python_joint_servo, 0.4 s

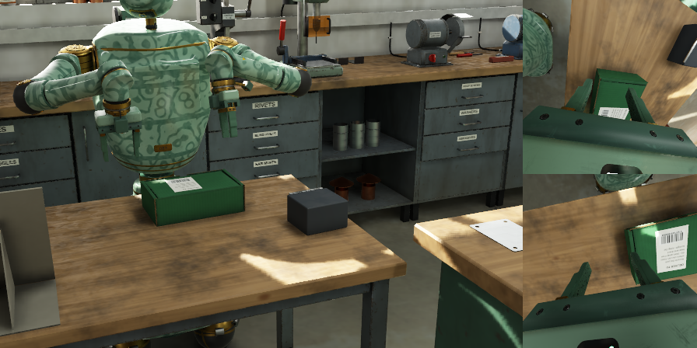R joints 90 33 -69 88 140 -139 -75, 530 -184 173, -13 1 -99, -5 100 2, 70. L joints 85 35 -66 122 122 -137 43, 468 137 181, 26 2 -97, 97 5 26, 60. Torso joints 258. Base. Camera 2147 -378 644, -89 32 -32, 35 94 -2
right.servo_j([1.571, 0.575, -1.203, 1.536, 2.445, -2.434, -1.317])
right.gripper.move(0.070)
left.servo_j([1.479, 0.619, -1.154, 2.126, 2.131, -2.393, 0.747])
left.gripper.move(0.060)
torso.move(0.258)
base.move(0.000, 0.000, 0.000)

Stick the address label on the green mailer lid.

right.servo_j([1.599, 0.586, -1.240, 1.530, 2.453, -2.410, -1.342])
left.servo_j([1.481, 0.619, -1.156, 2.125, 2.132, -2.394, 0.748])
